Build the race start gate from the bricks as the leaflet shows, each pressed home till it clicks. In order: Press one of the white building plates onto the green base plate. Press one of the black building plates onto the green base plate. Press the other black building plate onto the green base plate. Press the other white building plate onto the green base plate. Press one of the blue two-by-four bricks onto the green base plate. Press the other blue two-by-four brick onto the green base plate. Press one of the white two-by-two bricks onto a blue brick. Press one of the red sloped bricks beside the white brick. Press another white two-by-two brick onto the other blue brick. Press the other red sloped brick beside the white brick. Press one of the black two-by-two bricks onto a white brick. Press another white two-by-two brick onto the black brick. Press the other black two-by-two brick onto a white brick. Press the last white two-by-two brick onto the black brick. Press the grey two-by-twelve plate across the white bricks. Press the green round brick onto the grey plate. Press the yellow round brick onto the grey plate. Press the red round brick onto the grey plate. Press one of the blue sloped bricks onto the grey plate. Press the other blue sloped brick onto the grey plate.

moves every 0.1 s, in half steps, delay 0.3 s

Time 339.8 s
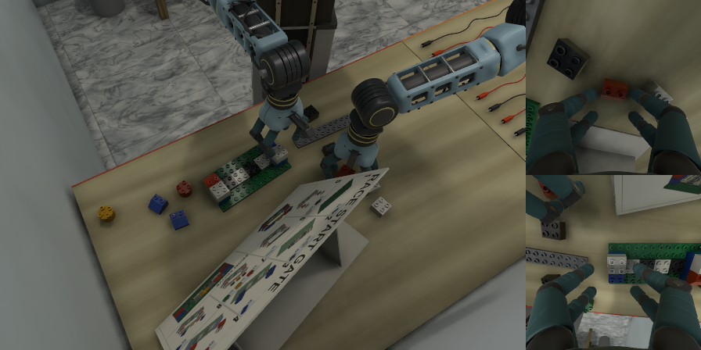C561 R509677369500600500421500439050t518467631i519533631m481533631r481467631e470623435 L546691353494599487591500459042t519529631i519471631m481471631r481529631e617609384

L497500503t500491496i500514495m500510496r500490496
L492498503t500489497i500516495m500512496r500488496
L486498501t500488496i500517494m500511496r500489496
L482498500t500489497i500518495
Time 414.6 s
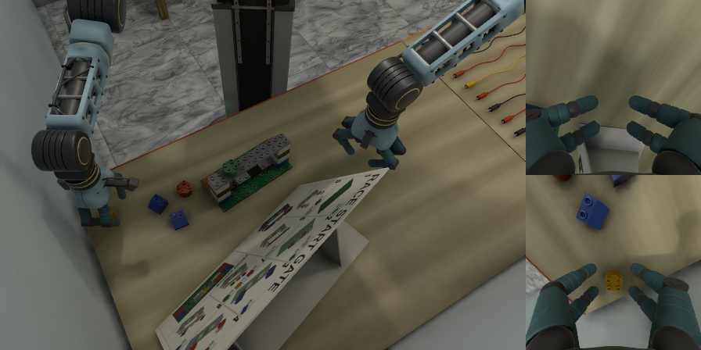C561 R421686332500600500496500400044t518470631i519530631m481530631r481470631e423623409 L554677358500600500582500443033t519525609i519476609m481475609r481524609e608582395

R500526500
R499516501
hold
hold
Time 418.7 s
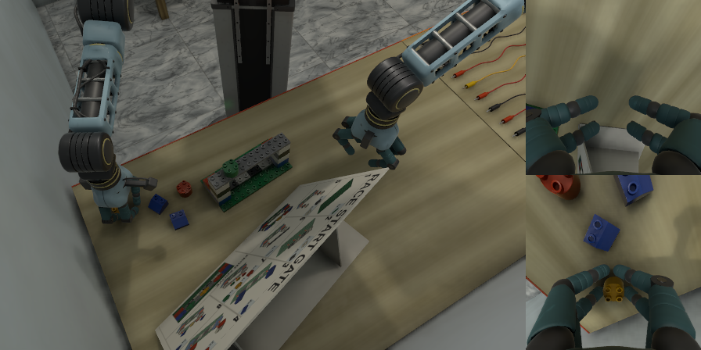C561 R427692335500600500497500400005t518487628i519508626m481522631r481479631e426625411 L554677358500600500582500443033t519525609i519476609m481475609r481524609e608582395

Rr500489499
Rm500504500
Rr500499500
hold
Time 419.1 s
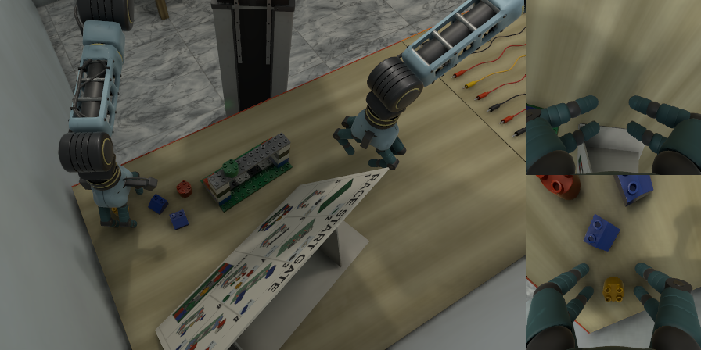C561 R427692335500600500497500400065t518458631i519540632m481540631r481460632e426625411 L554677358500600500582500443033t519525609i519476609m481475609r481524609e608582395

hold
R499486501
R499466501
R487446502499502504500
R470436503501502511500
R458454503503500518500
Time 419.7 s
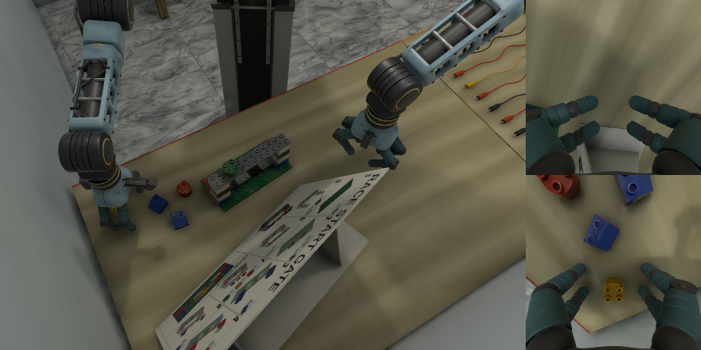C561 R427692335500600500497500400072t518456631i519544631m481544631r481456631e426625411 L554677358500600500582500443033t519525609i519476609m481475609r481524609e608582395

R453488501503500521500
R462516501501500517500
R477528501
R492522503499500504500
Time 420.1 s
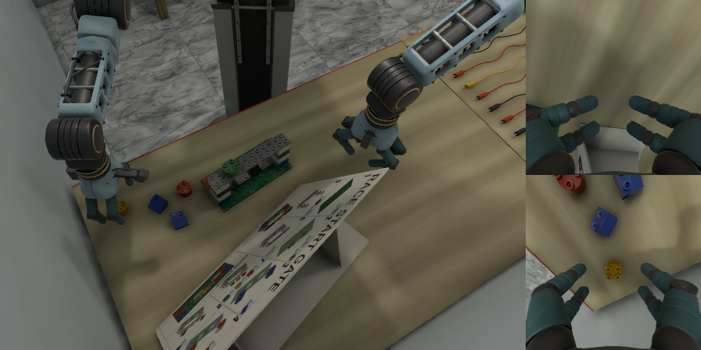C561 R423682335494600500496500400072t518456631i519544631m481544631r481456631e424625412 L554677358500600500582500443033t519525609i519476609m481475609r481524609e608582395

hold
hold
R499500501500500500500
R499500501
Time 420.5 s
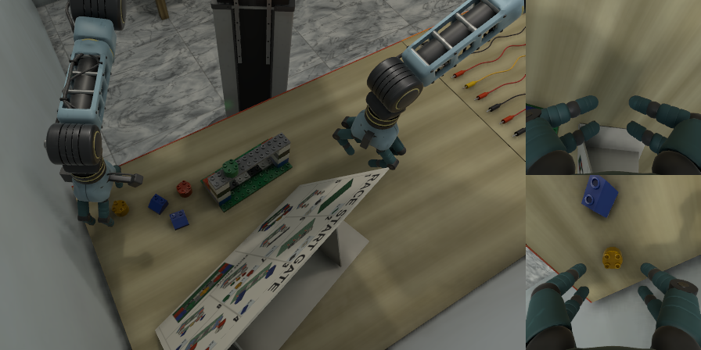C561 R418686335486599501496500400072t518456631i519544631m481544631r481456631e422624411 L554677358500600500582500443033t519525609i519476609m481475609r481524609e607582395

hold
hold
R501518501t500506500i500493500m500494500r500506500
R500534503t500511500i500488500m500489500r500511500
R499536501t500511500i500488500m500489500r500511500
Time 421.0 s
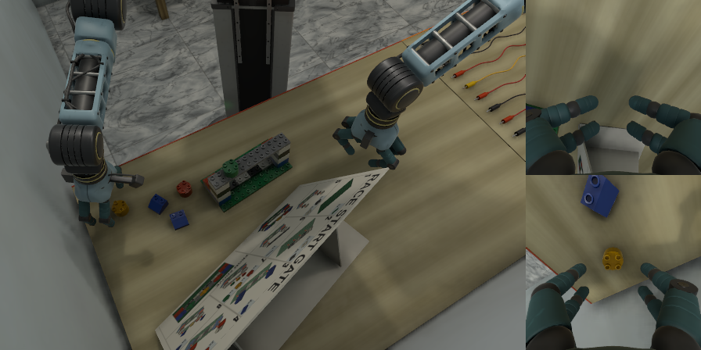C561 R418686335486599501496500400072t518456631i519544631m481544631r481456631e422624411 L554677358500600500582500443033t519525609i519476609m481475609r481524609e608582395

R499524501t500512500i500488500m500489500r500511500
Rt500512500i500488500m500488500r500512500
Rt500513500i500488500m500488500r500512500
R500500503t500511500i500487500m500487500r500513500
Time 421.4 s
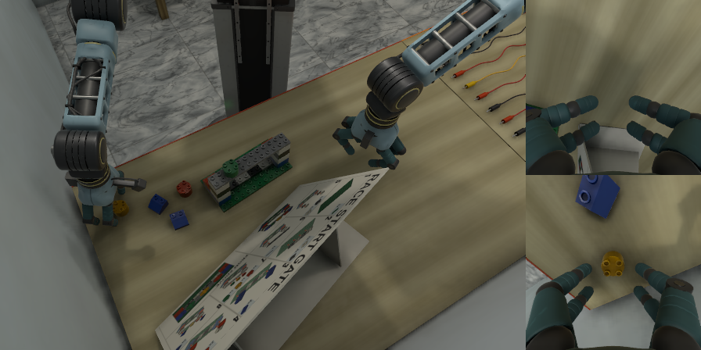C561 R418691335486599501496500400053t518466631i519535631m481536631r481464631e423624411 L554677358500600500582500443033t519525609i519476609m481475609r481524609e608582395

Rt500506500i500494500m500494500r500506500
Rt500500499i500500499m500494499r500506499
R499496501t500512496i500483494m500487495r500513495
R499478501t500520492i500470487m500475488r500525488
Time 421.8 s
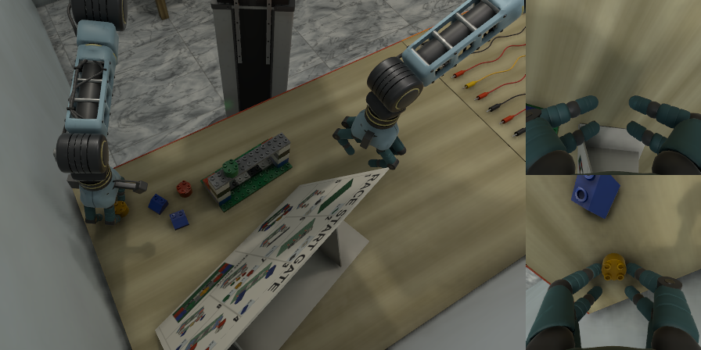C561 R418692335486599501496500400028t518479632i519523632m481523632r481478632e423624411 L554677358500600500582500443033t519525609i519476609m481475609r481524609e608582395

R501454501500496500500t500524489i500464482m500471484r500529484
R517430507500472500500t500522490i500466483m500482489r500518489
R538416512500446500500t500520491i500468485m500487493r500513493
R556422518500420500500t500518492i500469486m500489494r500511494
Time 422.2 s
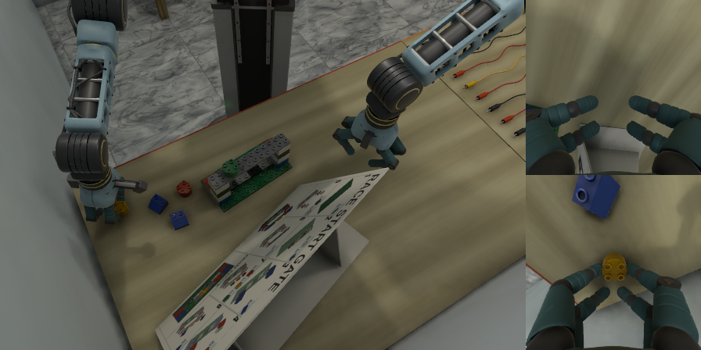C561 R418691335486599501496500400026t518481631i519523631m481508627r481492627e423624411 L554677358500600500582500443033t519525609i519476609m481475609r481524609e607582395

R566434521501406501500t500518493i500470487
R572448524503398500500
R575454524503396500500
R574460522503396500500
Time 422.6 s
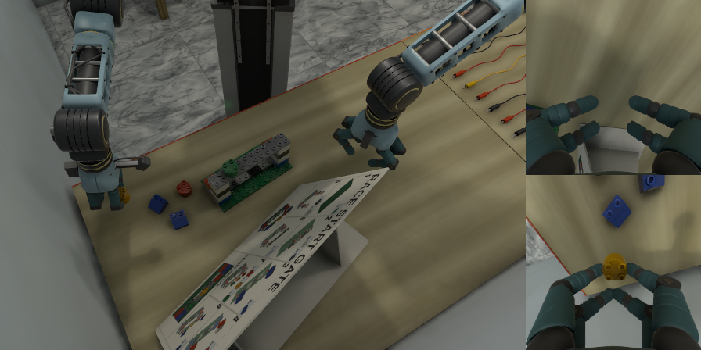C561 R424678336486599496523499403025t518482631i519523631m481506626r481495626e420625415 L554677358500600500582500443033t519525609i519476609m481475609r481524609e608582395

R572464524503396500500
R572468524501396499500
R574470522503394497500
R574474522503394497500e486488480
